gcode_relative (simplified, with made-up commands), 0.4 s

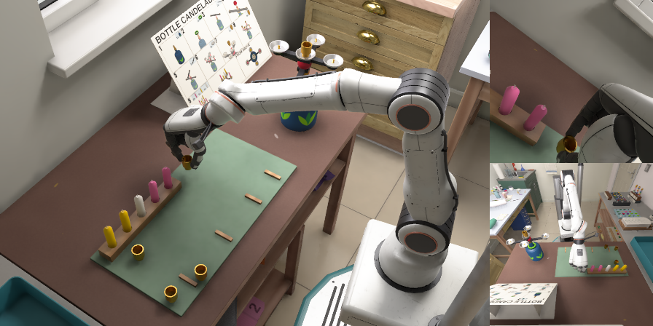R 685 -13 851, 0 1 -100, 98 -20 0, 12, tips 21 43 177, 22 87 178, 10 64 89, -14 61 79, -31 59 72. Camera 188 834 1934, 24 -62 -75, -93 -37 1

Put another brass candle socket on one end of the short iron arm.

G91 G1 X-21.1 Y-52.1 Z61.7 A0.0 B-0.1 C-13.2 S0.0
